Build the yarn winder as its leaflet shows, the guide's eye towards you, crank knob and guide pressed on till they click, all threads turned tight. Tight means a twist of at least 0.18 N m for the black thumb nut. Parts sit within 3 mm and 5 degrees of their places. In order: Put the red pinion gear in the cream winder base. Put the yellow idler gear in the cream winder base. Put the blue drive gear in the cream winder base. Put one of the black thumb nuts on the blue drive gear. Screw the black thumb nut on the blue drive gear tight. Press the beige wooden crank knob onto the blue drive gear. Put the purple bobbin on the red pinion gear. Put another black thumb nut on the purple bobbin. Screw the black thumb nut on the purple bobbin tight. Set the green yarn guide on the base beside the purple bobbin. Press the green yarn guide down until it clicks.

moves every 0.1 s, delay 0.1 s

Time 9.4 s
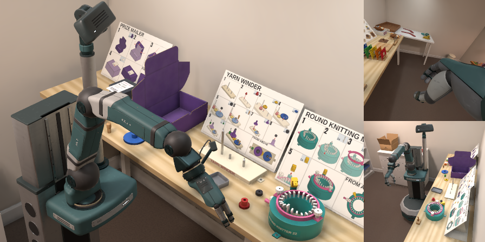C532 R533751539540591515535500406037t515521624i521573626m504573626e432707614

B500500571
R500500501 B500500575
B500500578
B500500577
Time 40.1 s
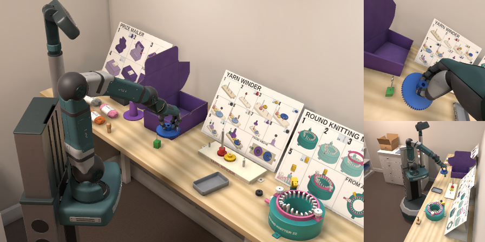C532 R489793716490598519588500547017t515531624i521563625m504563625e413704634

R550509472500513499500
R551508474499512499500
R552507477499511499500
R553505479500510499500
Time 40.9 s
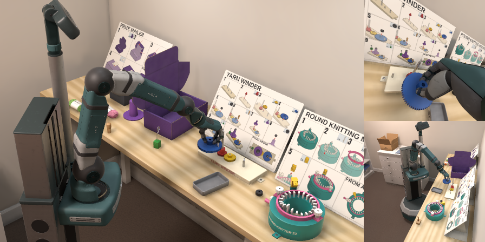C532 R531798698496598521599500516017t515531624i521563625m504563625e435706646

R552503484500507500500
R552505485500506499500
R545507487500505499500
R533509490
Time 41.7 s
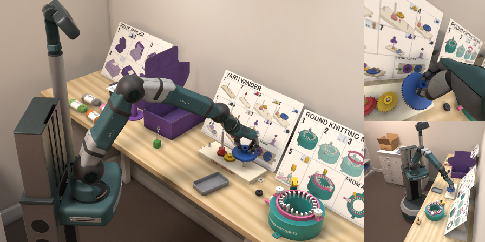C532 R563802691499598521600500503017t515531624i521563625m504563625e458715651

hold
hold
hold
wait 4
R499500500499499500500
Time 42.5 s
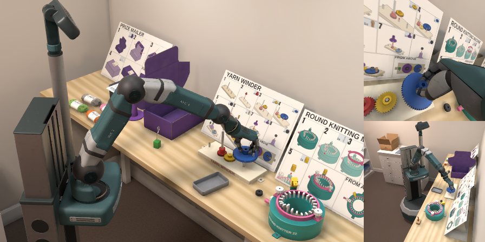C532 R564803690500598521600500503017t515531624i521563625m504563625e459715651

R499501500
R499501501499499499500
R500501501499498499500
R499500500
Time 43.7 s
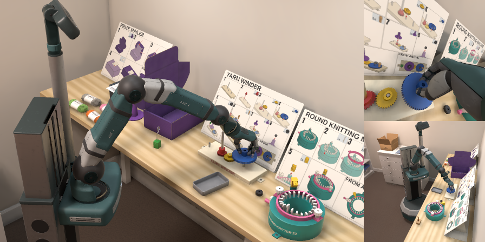C532 R563805690500599517600498510017t515531624i521563625m504563625e459715651

R500504501
R499504500
R499504499
R500504499
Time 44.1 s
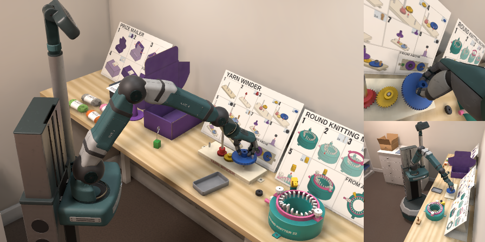C532 R563807691500599516599498510017t515531624i521563625m504563625e459716651

R500505500
R500505500t500517494i500490497m501491496
R500504500
R500504499
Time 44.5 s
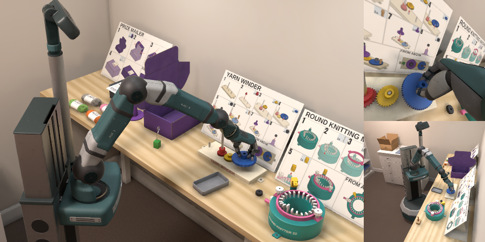C532 R563809691500599516599498510017t515531624i521563625m504563625e460716652

R500504500
R500505500
R500505500
R500505499
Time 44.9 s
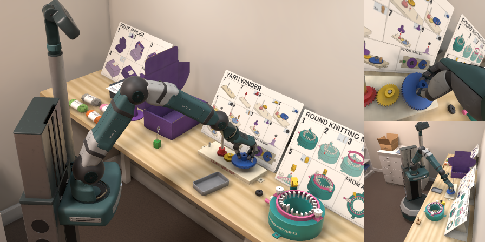C532 R563811691500599516599498510017t514531624i522562625m504563625e461717652

R500505500
R500505500t502518495i499491497m500492497
R500505500
R500505499
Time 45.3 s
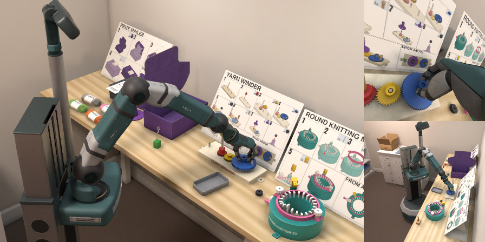C532 R563813691500599516599498510017t514531624i522562625m504563625e462718652

R500505500
R500505500
R500505500
R500505499
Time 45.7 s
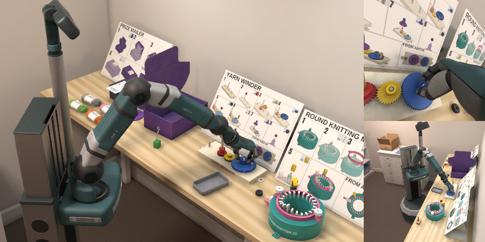C532 R563816691500599516599498510017t515531624i521563625m504563625e463718653

R499504500
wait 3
Rt501509498i500495499m500496499
Rt500499500i500499500m500499500
Rt500498500i500502500m500502500
R500501500t500496500i500504500m500504500
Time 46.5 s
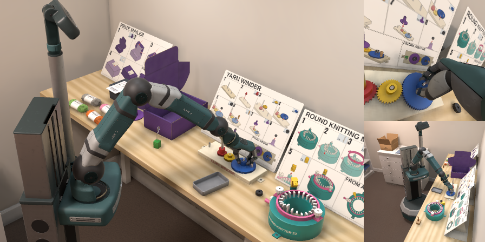C532 R563817691500599516599498510018t515531625i522564625m503564626e464719653

Rt500489500i500511500m500510500
Rt500485499i500516500m501514499
Rt500489500i500510500
hold
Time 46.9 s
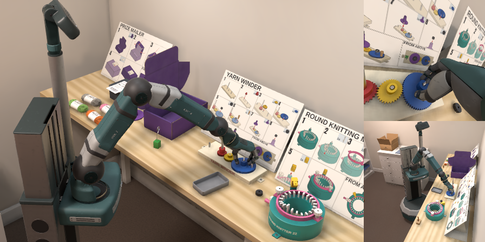C532 R563817691500599516599498510037t515521625i522574625m503573626e464719653

Rm500501500
Ri499499500m500499500
R500495499499499500500
R500487499
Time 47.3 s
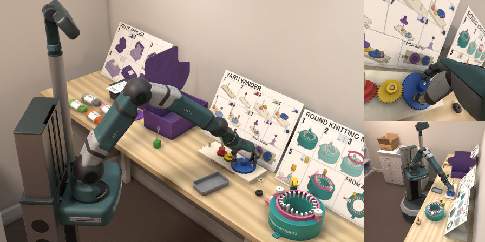C532 R563817691500599516599498510048t514516625i522578625m504579625e464719653

R501484499499498500500
R502488499497496500500
R504494499494493500500
R505499499492490499500
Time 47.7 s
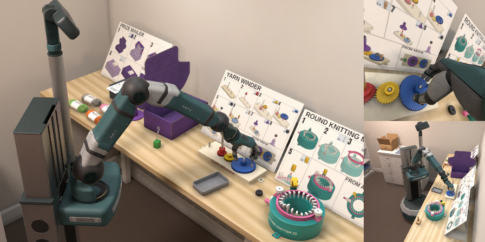C532 R563812690500599513599498514047t515516625i521577625m504578625e462717652

R505502498492490499500
R504504498493492500500
R503508499496495500500
R501513500498497499500
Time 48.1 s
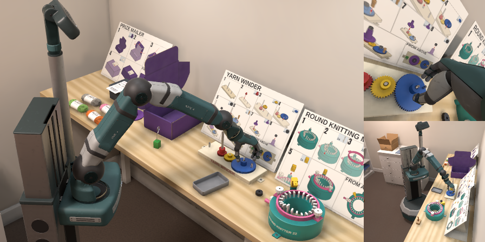C532 R565812689500600502596500528047t515516625i521577625m504578625e464719653

R500512496499500500500
R500507489500502500500
R499502485500502500500
R497499487500502500500
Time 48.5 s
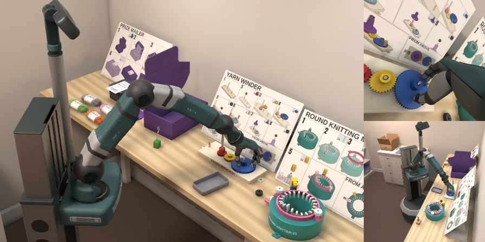C532 R566817687500600500596500529047t515516625i521577625m504578625e466720653

R497500490500502500500
R497500493
R498500496
hold
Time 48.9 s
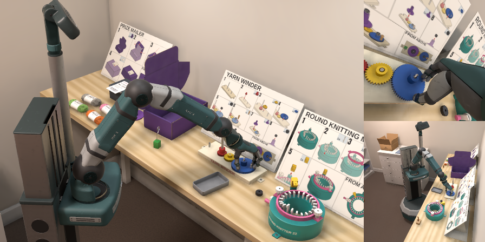C532 R564817683500600500596500526047t515516625i521577625m504578625e464719651

R501497501
R503493504
R505486504
R507478503
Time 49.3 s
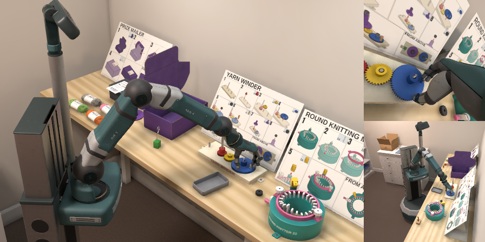C532 R565816683500600500596500526047t515516625i521577625m504578625e464719651

R508477501
R508483501
R507491500
R506496500
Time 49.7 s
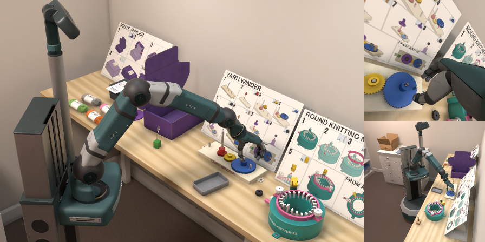C532 R568807684500600500596500526047t515516625i521577625m504578625e464718651

R503499500
hold
hold
R501491497t501505499i500496500m500496500
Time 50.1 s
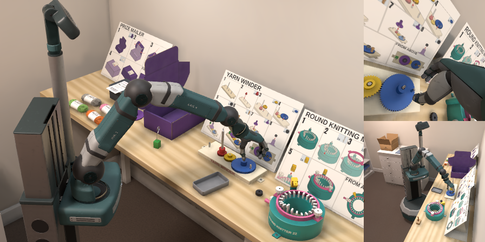C532 R570806684500600500596500526047t515516625i521577625m504578625e464719651

R502484491499500499500
R504487479497500499500t500501500i500499500m500499500
R505496468496500499500t500504500i500498500m500499500
R508502459495500498500t500501500i500499500m500498500
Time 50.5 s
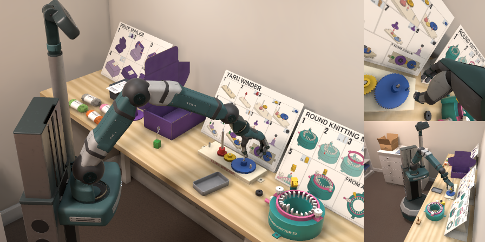C532 R570801679501600498596500526040t515519624i521574625m504575625e463718649

R508506454494500498500t500506500i500496500m500498500
R507510457494500499500t500499500i501500500m500501500
R506513464495500499500t500499500m500499500
R504516476497500499500i500501500
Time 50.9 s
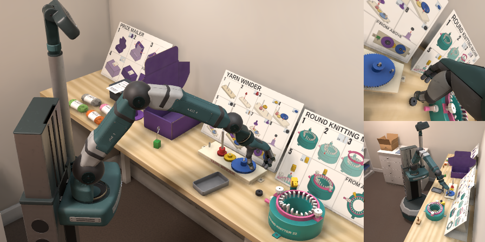C532 R573803663503600491596499526036t515522624i521572625m504574625e464718644

R502517486498500499500m500499500
R501513494
R501507497
hold
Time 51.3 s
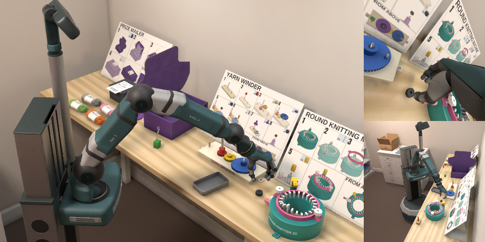C532 R575810654504599487596499527038t515520624i521573625m504573625e467719643

R500501500
hold
hold
R499513497500500501500
R498526495500501501500
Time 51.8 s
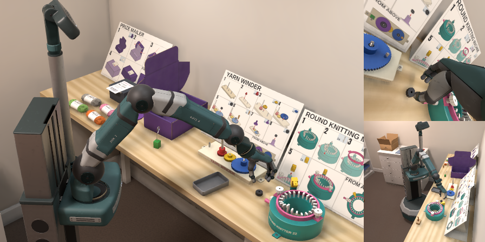C532 R575811654504599487596499527038t515520624i521573625m504573625e467720643

R499529495
R499524497
R499517498
R500509499
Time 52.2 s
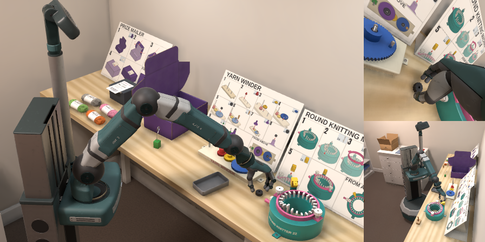C532 R575822652503599487597500526038t515520624i521573625m504573625e471723642

R500504500
hold
hold
hold
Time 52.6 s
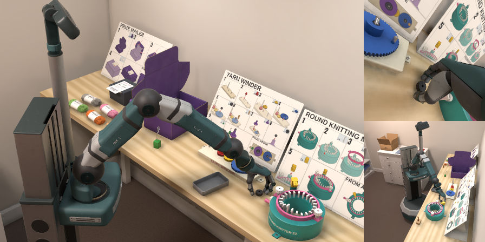C532 R575825652503599487597500526038t515520624i521573625m504573625e472724642

Rt500504500i500496500m500496500
hold
Rt500504500i500496500m500496500
Rt500504500i500496500m500496500
Ri500496500m500496500
Rt500503500i500496500m500496500
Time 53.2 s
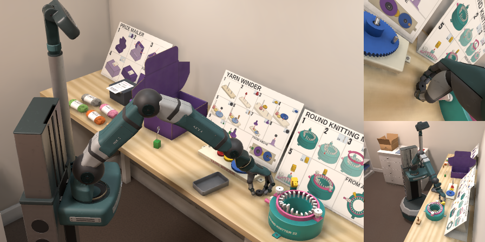C532 R575825652503599487597500526029t515525624i521568625m504569625e472724642

Rt500503500i500496500m500496500
Rt500504500i501500500m500496500
Rt500499500i500501500m500496500
Rt500503499i500497499m500500499
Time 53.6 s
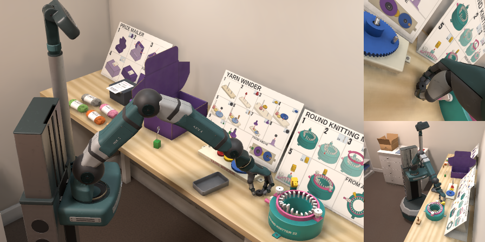C532 R575825652504599487597500526023t515526624i521565626m504565625e472724642

Rt501509498i499493499m500498499
Rt501512497i500493498
R500494501t500509498i500495499
R499484504500499500500t500509498i500494498
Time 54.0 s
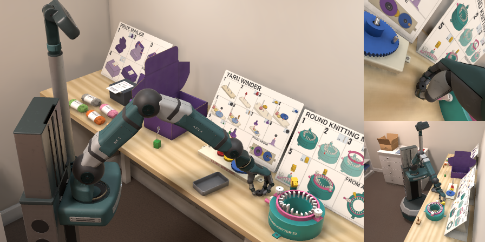C532 R575825652504599487597500526022t515528624i521564625m504565625e472724642

R497476515500497500500m500497499
R494473530500494500500
R490475541500492500500t501509498
R485478547500492500500
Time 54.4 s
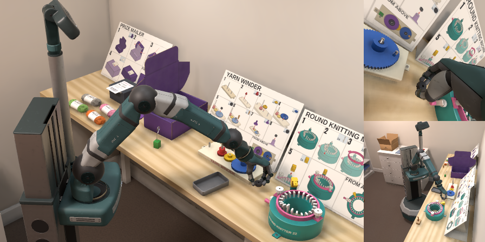C532 R574817657504599487596500529021t515528624i521564625m504565625e468720644

R483482549500491501500
R483485549500491500500t502510497i499494498
R486489544500492500500t502512497i499493498m500496498
R490493535500494500500t502510497i499494498
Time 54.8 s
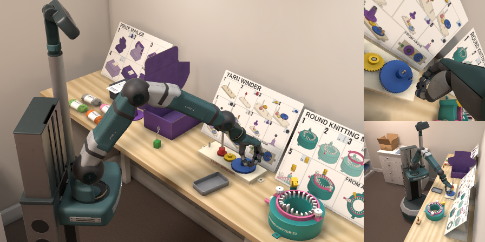C532 R567807679506599487590500543021t515528624i521564625m504565625e462717650

R494497524500496500500t501508498i500494499m500497499
R497500514
R498500507500499500500
hold
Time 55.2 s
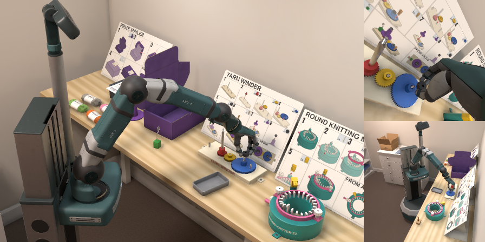C532 R564806690507599488587500549021t516528624i521564625m504564625e461717653

R500500501
hold
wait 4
R499501500
R498503500
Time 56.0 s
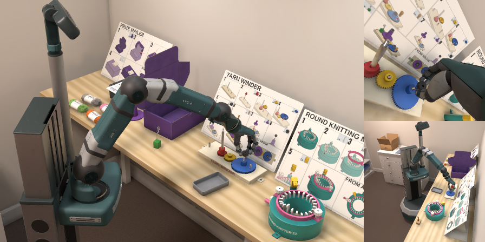C532 R564806691507599488587500550021t516528624i521564625m504564625e461717653

R498504501
R499505501
R499505500
R499505500500500500500
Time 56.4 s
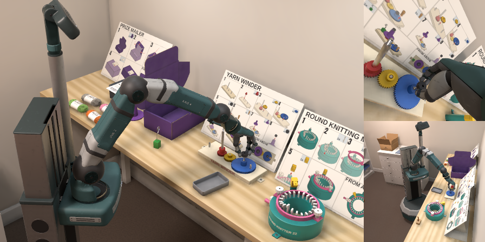C532 R563807691507599488587500550021t516528624i521564625m504564625e461717653

R500505500
R500504500
R500503500
R500504500
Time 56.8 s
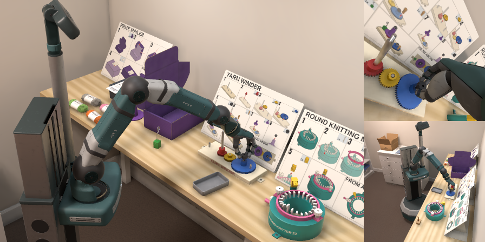C532 R563809691507599488587500550021t516528624i521564626m504564625e461717654

R500505500
R500505500
R500503499
Rt500508499i499494498
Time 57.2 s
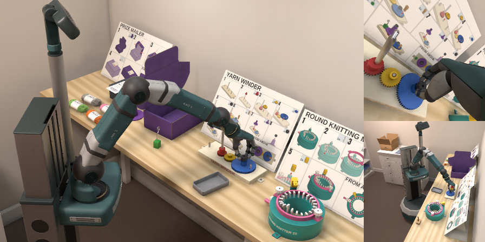C532 R563811691507599488587500550021t516528624i521564626m504565625e462718654

Rt500509498i499493498
Rt500510498m501496499
Rt500512497i500491497m501496498
Rt500506499i500496499m500498499
Rt500499500i499500500m499500500
Rt500497500i500502500m499502500
R500501500t500495500i500504500m500504500
Rt500492500i500508500m500508500
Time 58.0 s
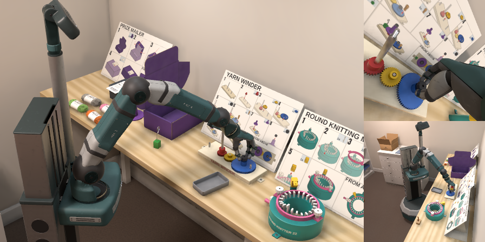C532 R563812691507599488587500550024t515527624i521566626m504566625e462718654

Rt500494500i500508500
Rt500497500i500505500
hold
R504500501501502501500
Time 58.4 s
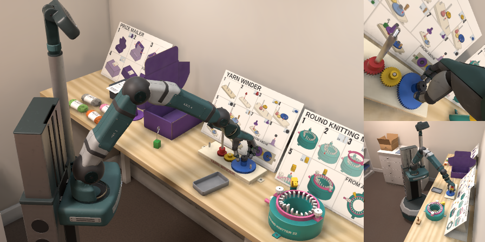C532 R563812691507599488587500550037t515520624i521573626m504573625e462718654

R511501502503505502500
R513502506505507502500
R509501513506507502500
R509500515506506502500
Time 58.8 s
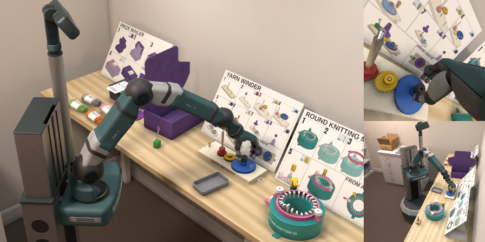C532 R566812692504600492590500544044t515515625i521574625m504574625e465720655

R514500511506507502500t502511500
R518500501505507501500t500514499
R518500491503506500500t498514499
R513500483501505500500t494511498
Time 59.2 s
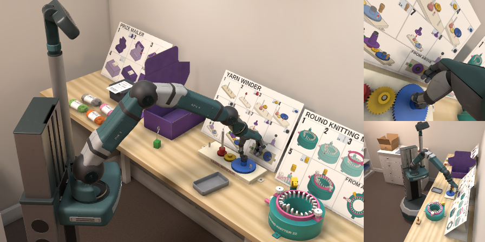C532 R571812697500600499594500534042t521517625i521574625m504574625e469723656

R505500479500504500500t491504499
R496501482t493499500
R489500488500501499500t497495501
R485500497500500500500t501494501
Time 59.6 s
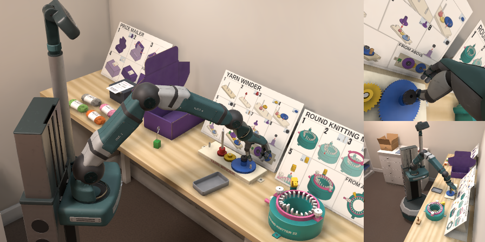C532 R574813690499600500596500528031t515528623i521574625m504574625e470723654

R484500506500498500500t502494501
R488500515500497500500t503495501
R493500521500496500500t507495501
R501500521500497500500t512499501
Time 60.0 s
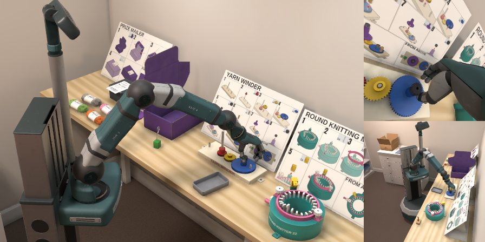C532 R568812690500600500595500530039t506519624i521574625m504574625e466720654

R511500516500498500500t513506500
R517500506500500500500t508511499
R518500495500502500500t503512499
R514500485500503500500t499508499
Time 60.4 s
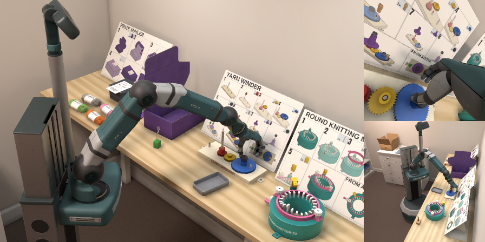C532 R570812697500600500594500533043t520516625i521574625m504574625e469723656

R508500480500504500500
R499501480500503500500t493500500
R490501484500502500500t492496501
R484501494500500500500t492493501
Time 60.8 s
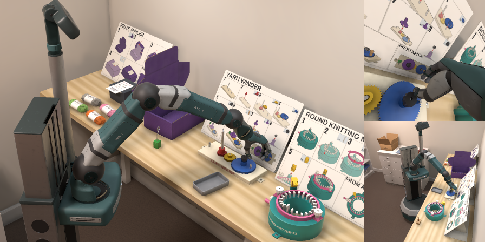C532 R574812690500600500596500528030t521529623i521574625m504574625e470724654

R482501504500498500500t494491502
R485501513500497500500t498490502
R492501520500496500500t502491502
R500501521500496500500t508494501
